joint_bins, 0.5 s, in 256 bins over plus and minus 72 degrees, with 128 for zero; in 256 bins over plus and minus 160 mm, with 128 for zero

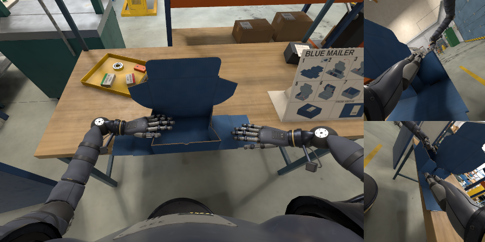R joints -27 64 0 106 114 -47 -82, 356 -322 821, 12 23 -97, 40 88 26, 29, tips 56 104 74, 27 144 97, 4 153 102, -17 145 97, -40 123 85. L joints 12 21 -17 82 102 -80 -83, 427 67 833, -10 -66 -74, -4 75 -66, 28, tips 50 -105 74, 26 -143 97, 4 -153 102, -18 -145 97, -40 -122 86. Torso joints 731. Base. Head -5 57. Camera 117 -7 1429, 54 -5 -84, -9 -100 0

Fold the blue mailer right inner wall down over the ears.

91 86 164 120 151 115 85 79 128 128 128 128 128 128 128 128 128 128 128 128 128 128 128 128 128 128 128 128 128 128 81 126 127 128 128 128 128 128 128 128 128 128 128 128 128 128 128 128 128 128 128 128
